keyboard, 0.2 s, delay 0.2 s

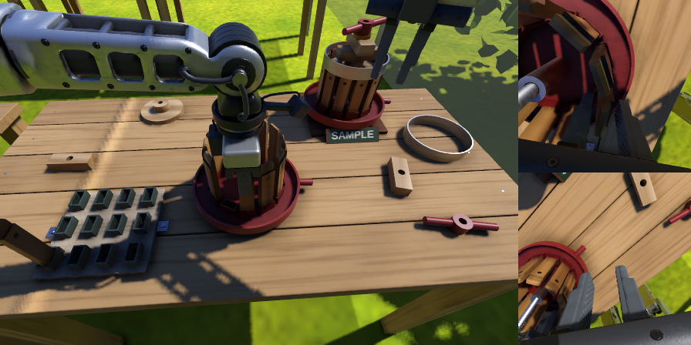R 194 178 353, 0 100 -1, 90 0 -44, 25. L -25 332 269, 0 100 0, 6 0 -100, 25. Base. Head -3 49. Camera 466, 0 76 65, 100 0 0

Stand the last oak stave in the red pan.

L> a5 r26 s1 q1
